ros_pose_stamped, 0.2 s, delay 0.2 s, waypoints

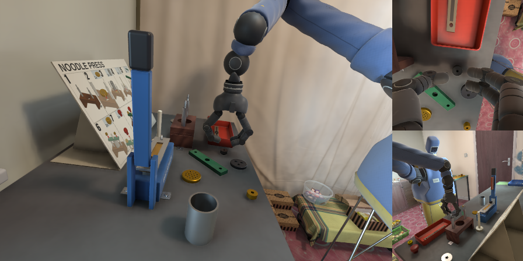R 562 -175 45, -4 -1 -100, -97 -23 4, 34, tips 0 -29 159, 15 28 161, -15 27 160. Base. Camera 525 463 316, 21 -91 -36, -96 -26 12
pose: {position: {x: 0.5621, y: -0.1748, z: 0.0446}, orientation: {x: 0.784, y: -0.620, z: -0.014, w: 0.015}}
gripper: {position: 0.0336}
thumb: {thumb_x: 0.0000, thumb_y: -0.0287, thumb_z: 0.1588}
index: {index_x: 0.0152, index_y: 0.0275, index_z: 0.1605}
middle: {middle_x: -0.0152, middle_y: 0.0273, middle_z: 0.1605}
base: {forward: 0.0000, left: 0.0000, turn_left: 0.000}

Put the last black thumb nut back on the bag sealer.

pose: {position: {x: 0.5617, y: -0.1751, z: 0.0396}, orientation: {x: 0.784, y: -0.620, z: -0.014, w: 0.017}}
gripper: {position: 0.0337}
thumb: {thumb_x: 0.0000, thumb_y: -0.0280, thumb_z: 0.1582}
index: {index_x: 0.0152, index_y: 0.0279, index_z: 0.1608}
middle: {middle_x: -0.0152, middle_y: 0.0278, middle_z: 0.1600}
base: {forward: 0.0000, left: -0.0001, turn_left: -0.001}
